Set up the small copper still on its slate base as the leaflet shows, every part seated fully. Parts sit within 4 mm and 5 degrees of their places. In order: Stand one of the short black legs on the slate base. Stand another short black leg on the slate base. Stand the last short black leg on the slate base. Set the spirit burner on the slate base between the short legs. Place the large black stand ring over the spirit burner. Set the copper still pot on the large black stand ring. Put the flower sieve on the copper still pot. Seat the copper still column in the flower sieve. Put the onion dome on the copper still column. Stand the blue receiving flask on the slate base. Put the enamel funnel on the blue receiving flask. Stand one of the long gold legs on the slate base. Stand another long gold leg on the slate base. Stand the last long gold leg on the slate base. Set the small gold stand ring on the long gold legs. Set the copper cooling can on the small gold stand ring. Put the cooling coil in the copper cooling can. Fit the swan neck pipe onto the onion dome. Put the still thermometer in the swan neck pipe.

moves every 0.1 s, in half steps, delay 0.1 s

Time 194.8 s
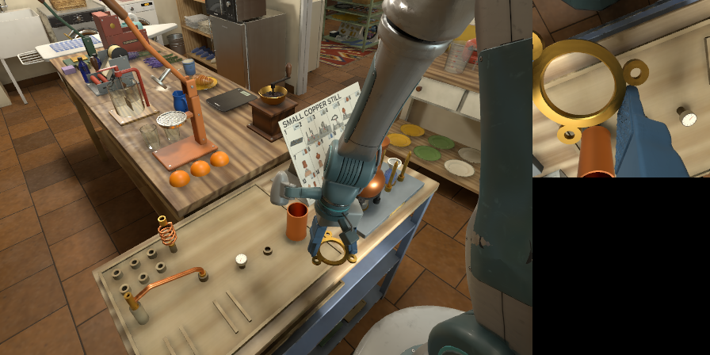C541 R529651354485599500401485501073e549500317

R607470536500532496500
R607470538500534498500
R605470542500534498500
R604472547502534496500
R600472551500534496500
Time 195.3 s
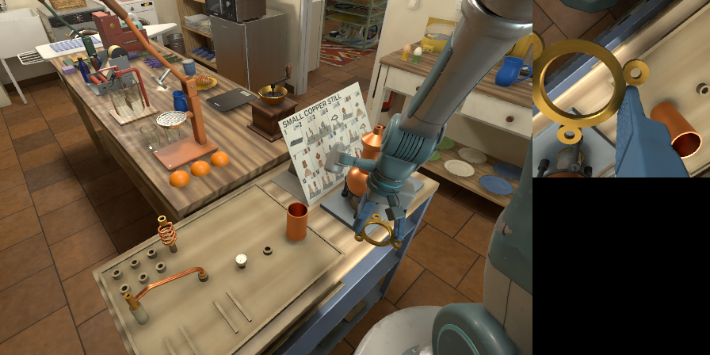C541 R555644364485599503406485529073e563498314

R599472553500536496500
R597474559500536498500
R594476566502536498500
R589478574502536498500
R581480579500536498500
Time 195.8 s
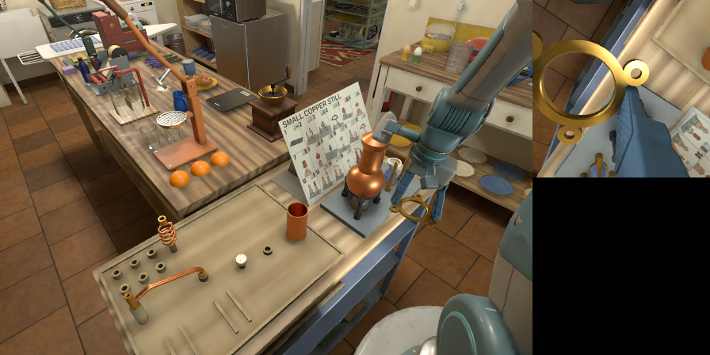C541 R580638379488599507419486557073e572500318

R574484586500536498500
R569486591500536498500
R559488596502534498500
R552490601502534498500
R540496606502534498500
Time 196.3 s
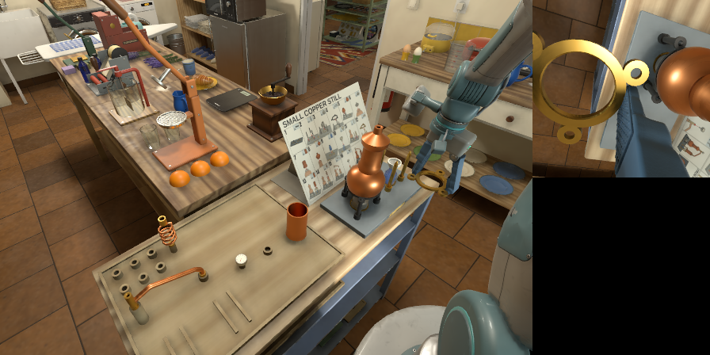C541 R597635403491599509441487580073e579509330

R532500609502532498500
R525506610502530498500
R519510611502528500500
R510518610504526500500
R506524608504524500500
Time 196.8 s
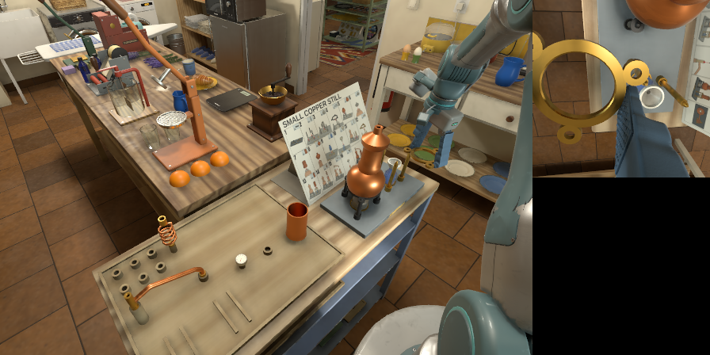C541 R605636431495599511465488593073e583525348

R500536605504522498500
R497546595502520498500
R494556573502516500500
R493556549502510500500
R497546525
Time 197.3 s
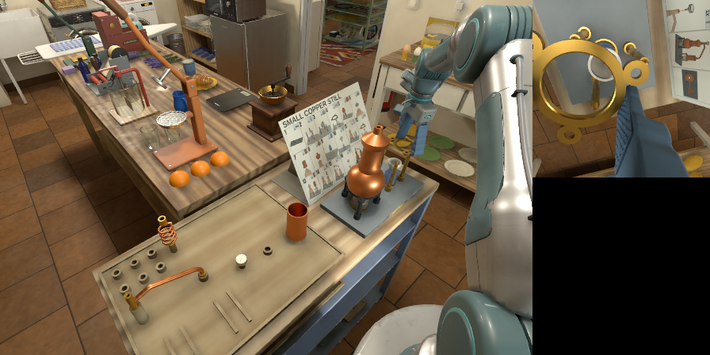C541 R605648455497599511482488598073e583548363

R497532508502502500500
R500516500
R500504498
hold
hold
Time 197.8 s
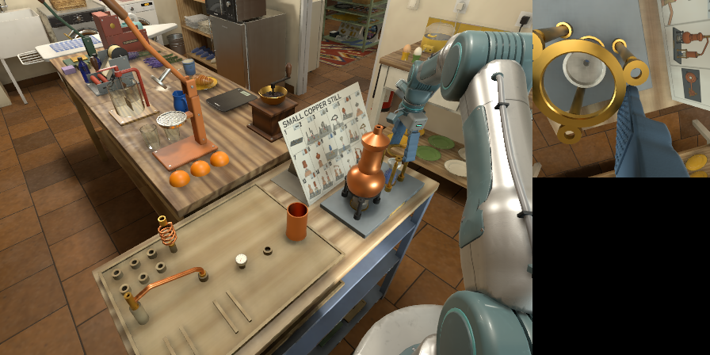C541 R605655457498599512483487598073e583552364

hold
hold
R497494494
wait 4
R500502496
R498508496
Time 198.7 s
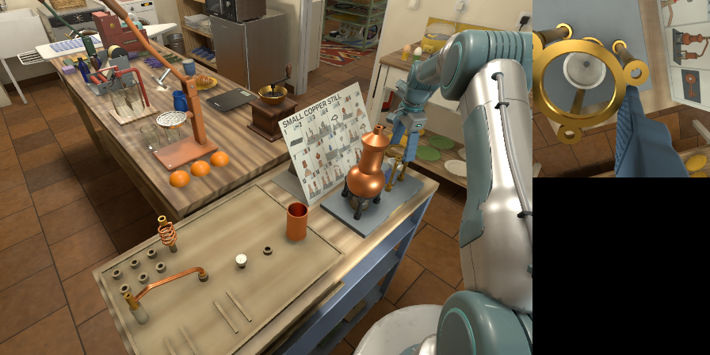C541 R604655457498599512483487598073e583552364

R498512496
R500512496
R500512496
R500510496
R500504496
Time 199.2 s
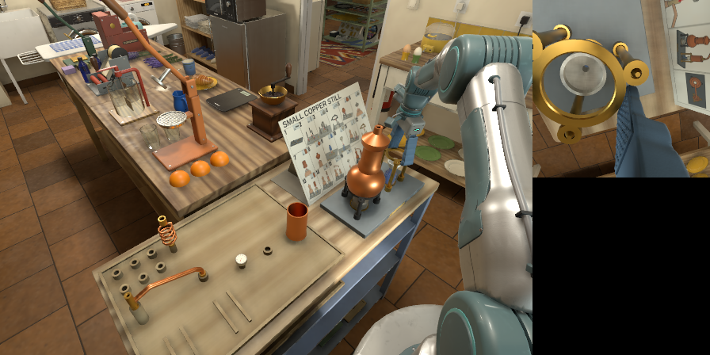C541 R604658457498599512483487598073e583554365

hold
hold
R500502496500500500515
hold
hold
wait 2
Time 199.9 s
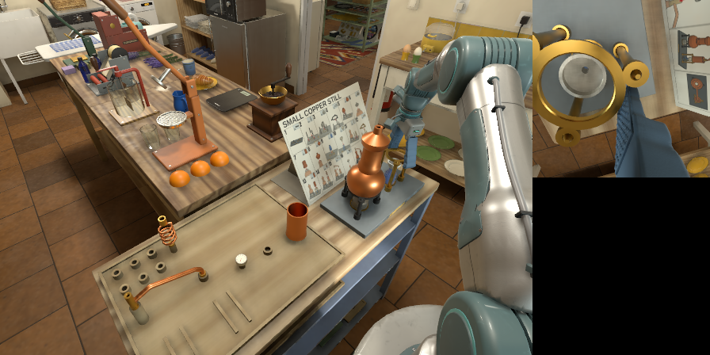C541 R604659457498599512483487598088e583554365

hold
R500494498
R500492500
R500480500
R500462500
R498436498
